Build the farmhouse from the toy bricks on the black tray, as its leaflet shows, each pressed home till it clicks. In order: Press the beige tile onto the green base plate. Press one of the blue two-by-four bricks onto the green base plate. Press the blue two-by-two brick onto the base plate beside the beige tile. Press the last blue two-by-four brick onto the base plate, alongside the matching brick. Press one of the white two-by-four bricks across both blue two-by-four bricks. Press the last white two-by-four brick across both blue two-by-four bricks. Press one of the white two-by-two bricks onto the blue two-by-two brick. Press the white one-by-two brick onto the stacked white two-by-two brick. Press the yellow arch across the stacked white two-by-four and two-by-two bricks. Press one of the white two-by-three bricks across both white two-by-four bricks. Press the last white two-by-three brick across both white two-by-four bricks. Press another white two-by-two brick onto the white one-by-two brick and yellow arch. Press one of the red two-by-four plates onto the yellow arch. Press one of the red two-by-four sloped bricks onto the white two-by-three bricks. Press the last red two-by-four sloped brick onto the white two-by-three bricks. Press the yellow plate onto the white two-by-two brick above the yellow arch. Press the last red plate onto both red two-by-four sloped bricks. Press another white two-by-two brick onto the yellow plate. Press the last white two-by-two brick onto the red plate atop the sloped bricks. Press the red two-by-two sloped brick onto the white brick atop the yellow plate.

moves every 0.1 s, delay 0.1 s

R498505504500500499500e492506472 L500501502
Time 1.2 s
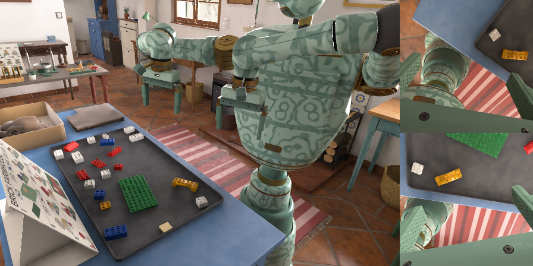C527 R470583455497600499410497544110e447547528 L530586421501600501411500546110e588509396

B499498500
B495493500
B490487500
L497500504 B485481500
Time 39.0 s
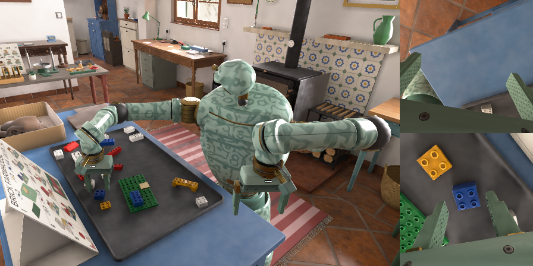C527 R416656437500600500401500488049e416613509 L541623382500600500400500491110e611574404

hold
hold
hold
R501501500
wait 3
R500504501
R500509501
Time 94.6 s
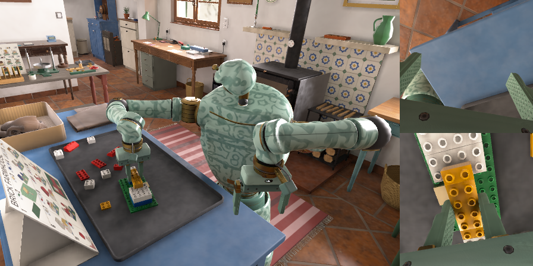C527 R446651448500600500411500454030e416610513 L542623382500600500400500491110e611574404

R500502501
hold
hold
hold
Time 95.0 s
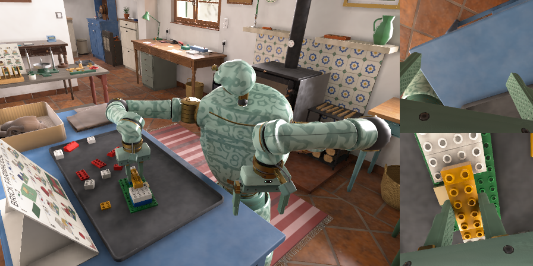C527 R446651448500600501411500454030e415610513 L541623381500600500400500491110e611574404

R501502500500500500510
R501502501500500500508
hold
hold
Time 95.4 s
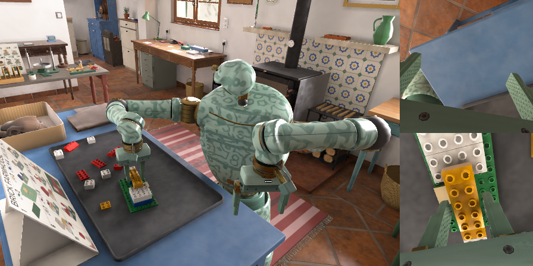C527 R446651448500600501412500453039e415610513 L541623381500600500400500491110e611574404

R500499500
R500491500
R500482501
R499481508500502500500
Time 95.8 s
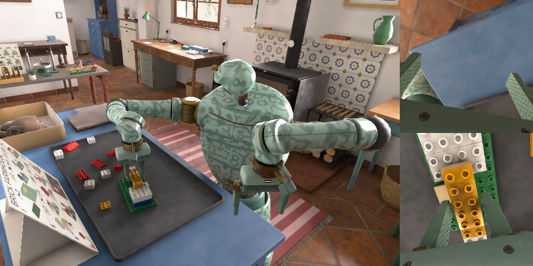C527 R446650448500600501411500454038e416609513 L541623381500600500400500491110e611574404

R496485517500506500511
R492490532500511500500
R489493545500515500500
R487497556500517500500
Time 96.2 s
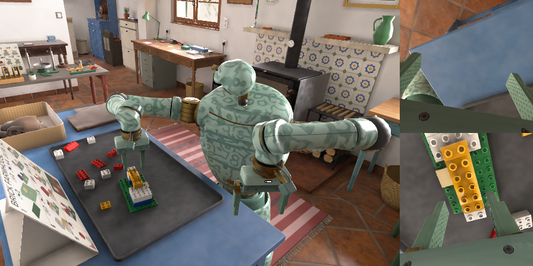C527 R443642458500600500407500464049e415605526 L541624381500600500400500491110e611574404

R485499561500518500500
R484502563501518499500
R485505563501518499500
R485507563501518500500
